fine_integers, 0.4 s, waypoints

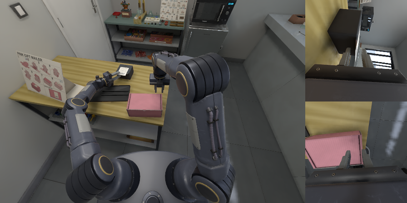R 516 -40 177, 1 -2 -100, -4 -100 2, 30. L 782 284 76, 72 -69 -11, 8 -8 99, 30. Base. Head 0 54. Camera 47 2 717, 58 0 -81, 0 -100 0
51621,-4029,17689,31252,-605,99,2974,78241,28438,7614,15815,6759,6029,3000,0,0,0,-11,9490

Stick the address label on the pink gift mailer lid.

51631,-4049,17703,31223,-481,56,2974,78205,28467,7627,15963,6835,6018,2700,-3,-7,-9,-19,9467
